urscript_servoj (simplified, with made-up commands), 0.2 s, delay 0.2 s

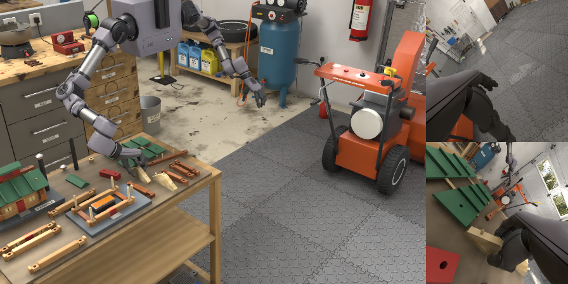R joints -3 51 88 100 -75 -105, 402 -431 784, 30 15 -94, -2 99 15, 29, tips 15 25 124, 22 68 125, 5 69 125, -12 42 60, -27 39 55. L joints -48 57 117 8 -30 50, 303 443 774, 0 0 -100, -100 0 0, 96, tips 15 12 123, 26 -105 124, 5 -106 125, -16 -106 122, -40 -102 103. Torso joints 439. Base. Camera 1642 -1295 1755, -60 63 -49, 73 68 -1
right: servoj([-0.0559, 0.8959, 1.5428, 1.7370, -1.3075, -1.8399])
right: rq_move(179)
right: set_thumb([0.015, 0.025, 0.124])
right: set_index([0.022, 0.068, 0.125])
right: set_middle([0.005, 0.069, 0.125])
right: set_ring([-0.012, 0.042, 0.060])
right: set_little([-0.027, 0.039, 0.055])
left: servoj([-0.8405, 0.9996, 2.0389, 0.1411, -0.5175, 0.8760])
left: rq_move(0)
left: set_thumb([0.015, 0.012, 0.123])
left: set_index([0.026, -0.105, 0.124])
left: set_middle([0.005, -0.106, 0.125])
left: set_ring([-0.016, -0.106, 0.122])
left: set_little([-0.040, -0.102, 0.103])
set_torso([0.439])
set_base([0.000, 0.000, 0.0000])

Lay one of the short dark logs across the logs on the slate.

right: servoj([-0.0903, 0.9862, 1.6381, 1.7934, -1.2645, -1.7679])
right: rq_move(186)
right: set_index([0.022, 0.067, 0.125])
right: set_middle([0.005, 0.068, 0.125])
right: set_ring([-0.012, 0.041, 0.065])
right: set_little([-0.027, 0.038, 0.060])
left: servoj([-0.8416, 1.0017, 2.0380, 0.1396, -0.5160, 0.8793])
